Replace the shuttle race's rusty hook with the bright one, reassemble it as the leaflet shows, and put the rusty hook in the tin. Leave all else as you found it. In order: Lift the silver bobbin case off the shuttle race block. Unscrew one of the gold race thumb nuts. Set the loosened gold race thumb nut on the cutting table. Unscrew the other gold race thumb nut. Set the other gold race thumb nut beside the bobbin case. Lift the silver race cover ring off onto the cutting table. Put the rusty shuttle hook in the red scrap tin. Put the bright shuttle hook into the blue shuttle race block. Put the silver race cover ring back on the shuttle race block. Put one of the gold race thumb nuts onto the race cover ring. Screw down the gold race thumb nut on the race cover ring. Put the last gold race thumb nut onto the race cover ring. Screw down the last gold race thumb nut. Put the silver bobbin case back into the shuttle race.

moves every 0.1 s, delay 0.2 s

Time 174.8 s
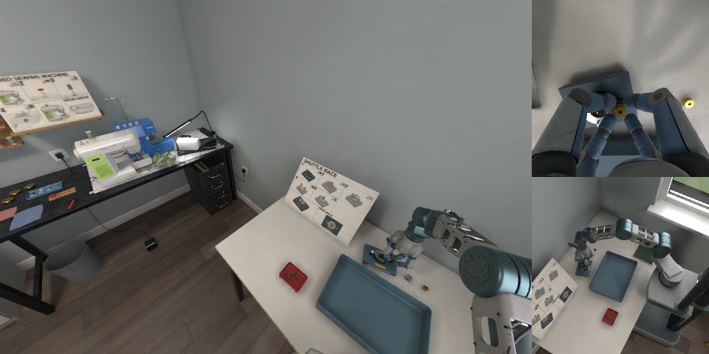C538 R639684344500600500507500400026t500478657i523500657m500523658r477500657e615587284

R500496500500440499500e499505496
R499499500500439500500
R500500500500438500500
R500501500500438500500
R500500499500439500500
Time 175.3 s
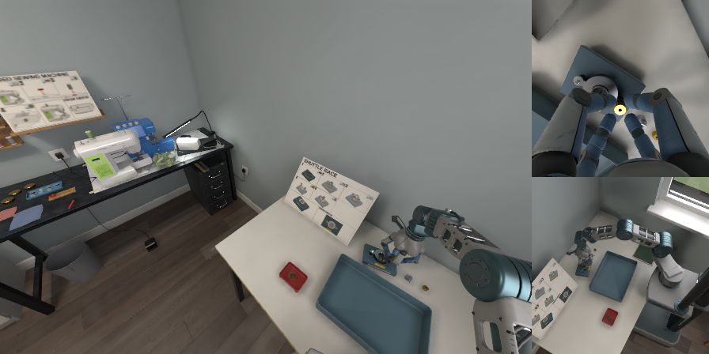C538 R639683345500600500583500444026t500478657i523500657m500523658r477500657e614588283

R500500500500439500500e500503497
R500500500500439500500
R500500500500438500500
R500500500500438500500e501505499
R500500500500439500500
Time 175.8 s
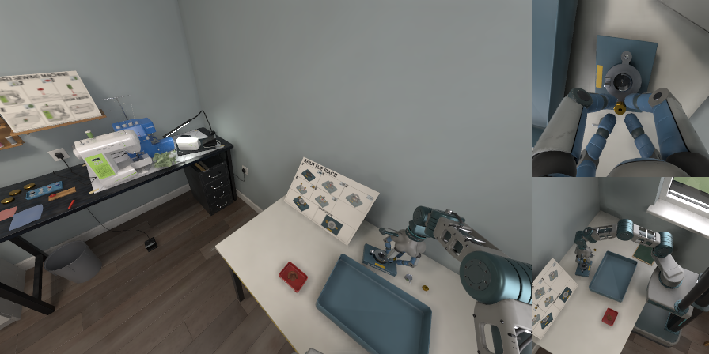C538 R639683344500600500586500550026t500478657i523500657m500523658r477500657e614589283

R500500500500439500500
R499500500500438499500
R499500500500438499500e499505499
R500500500500439500500
R501500500500439500500
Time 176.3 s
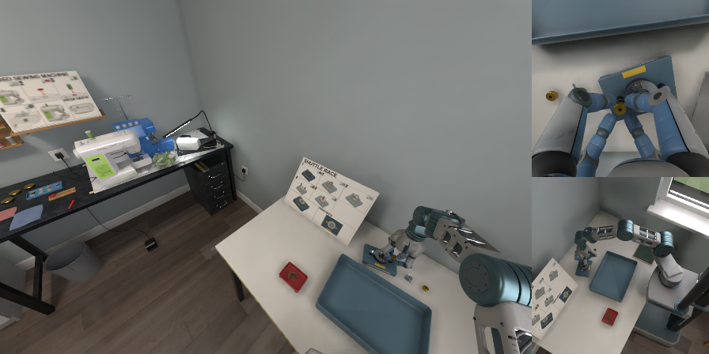C538 R639683344500600500491500600026t500478657i523500657m500523658r477500657e615590282

R500500500500439499500
R499499500500438499500e499504500
R500500500500438500500
R501501500500439500500
R500502500500439500500
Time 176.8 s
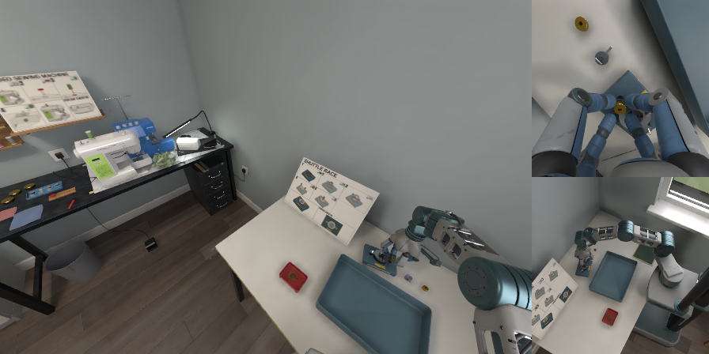C538 R639683345500600500406500535026t500478657i523500657m500523658r477500657e615592281

R499502500500438499500e498504498
R500503500500443499500t500504500i495500500m500494500r505500500
R500502500500464500500
R500500500500486500500t500504500r505500500
Rt500504500i495500500m500494499r505500500
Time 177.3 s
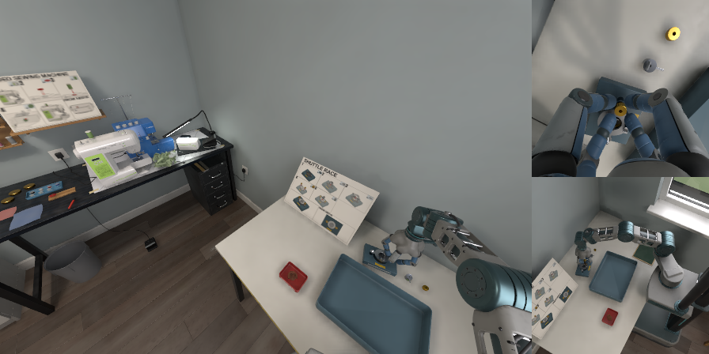C538 R639684345500600500423500436022t500479657i521500657m500521658r479500657e614594281

Rt500504500i495500500m500494499r505500500
Rt500504500i500500499m500499499r505500500
Rt500502499i495500498m500495498r504500498
Rt500506496i488500493m500488493r511500493
R500501500500504500500t500507495i485500492m500485492r513500492
R501500500500525500500i486500493m500486493
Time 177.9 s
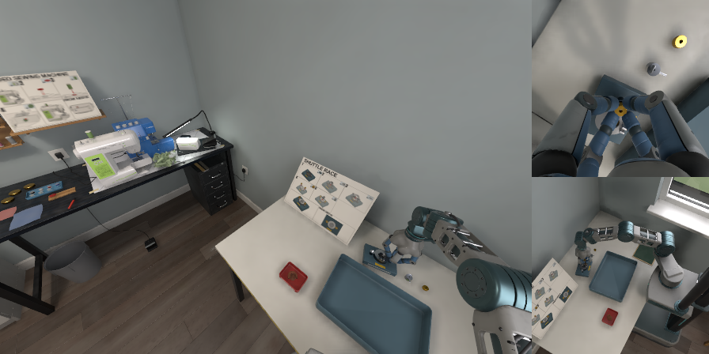C538 R639684345500600500427500432014t500484658i518500658m500517658r484500659e614594281

R501499500500548500500i487500494
R500499500500559500500t500507497m500486493r513500493e500499500
R500499500500561500500t500508496i485500492m500484492r515500492
R500500500500562500500t500509496i483500491m500483491r517500491
R500500500500562500500t500510495i482500490m500482490
